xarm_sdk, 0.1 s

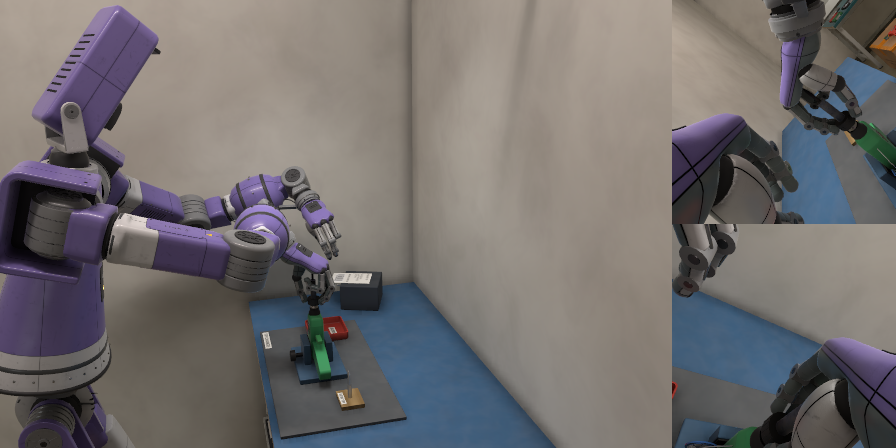R 491 37 179, 0 0 -100, 91 -41 0, 25, tips 15 25 124, 24 65 125, 6 65 125, -10 40 66. L 565 165 235, 31 -29 -91, 1 95 -30, 18, tips 15 -30 125, 24 -63 125, 6 -63 125, -10 -40 66. Base. Camera 209 -1286 771, 24 93 -29, 96 -26 -4
right.set_servo_cartesian([490.9, 36.8, 178.7, 179.8, -0.2, 65.8])
right.set_gripper_position(222)
right.move_thumb(14.9, 24.7, 124.2)
right.move_index(23.5, 64.6, 125.1)
right.move_middle(6.4, 65.1, 125.4)
right.move_ring(-9.9, 39.7, 66.0)
left.set_servo_cartesian([564.8, 165.4, 235.4, -161.7, 17.3, -174.9])
left.set_gripper_position(161)
left.move_thumb(15.1, -30.1, 124.5)
left.move_index(23.7, -63.1, 125.3)
left.move_middle(5.8, -63.4, 125.3)
left.move_ring(-9.8, -40.2, 65.9)
base.move(0.0, 0.0, 0.0)

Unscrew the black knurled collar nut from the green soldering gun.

right.set_servo_cartesian([490.3, 36.2, 179.3, 179.9, 0.0, 94.7])
right.set_gripper_position(56)
right.move_thumb(16.4, 45.5, 118.2)
right.move_index(22.5, 58.1, 122.6)
right.move_middle(5.9, 55.5, 121.4)
right.move_ring(-9.9, 40.2, 63.5)
left.set_servo_cartesian([565.0, 165.0, 235.3, -161.8, 17.2, -174.9])
left.set_gripper_position(158)
left.move_thumb(15.2, -30.2, 124.5)
left.move_index(23.9, -62.7, 125.6)
left.move_middle(5.8, -63.6, 125.4)
left.move_ring(-9.9, -40.2, 66.0)
